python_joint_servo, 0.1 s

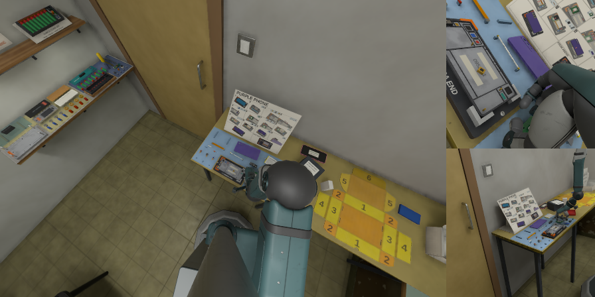R joints -92 60 122 -38 0, 28 454 39, 0 0 -100, -4 100 0, 9, tips 18 30 106, 18 64 108, 7 44 74. Torso joints 802. Base. Head 100 66. Camera -71 232 908, -7 40 -91, 98 18 0
arm.servo_j([-1.608, 1.040, 2.122, -0.662, 0.002])
arm.gripper.move(0.009)
arm.move_thumb(0.018, 0.030, 0.106)
arm.move_index(0.018, 0.064, 0.108)
arm.move_middle(0.007, 0.044, 0.074)
torso.move(0.802)
base.move(0.000, 0.000, 0.000)
head.move(1.752, 1.151)

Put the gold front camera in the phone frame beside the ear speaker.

arm.servo_j([-1.608, 1.040, 2.122, -0.663, 0.003])
base.move(0.000, 0.000, 0.066)
head.move(1.749, 1.150)
